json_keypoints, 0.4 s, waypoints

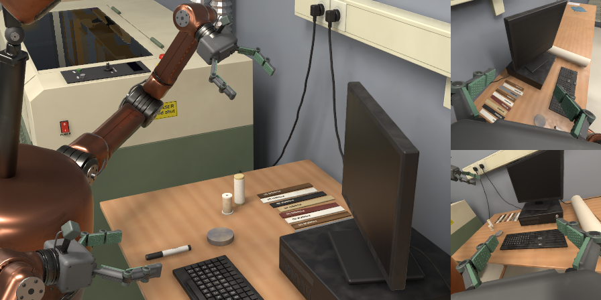R 474 -103 300, 54 81 -25, 83 -56 -2, 138. L 534 509 451, 77 -28 -58, -47 -86 -21, 138. Camera 983 -1059 994, -29 86 -41, 95 31 -3
{"right": {"points": [409.1, -199.5, 329.7, 408.0, -58.7, 301.0, 539.1, -146.9, 298.5]}, "left": {"points": [441.9, 542.7, 520.2, 496.3, 441.0, 434.4, 571.2, 576.2, 467.2]}}

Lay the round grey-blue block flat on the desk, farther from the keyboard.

{"right": {"points": [407.9, -199.4, 432.4, 406.9, -58.7, 403.6, 537.9, -146.9, 401.1]}, "left": {"points": [442.0, 542.8, 519.1, 496.4, 441.1, 433.4, 571.3, 576.2, 466.2]}}
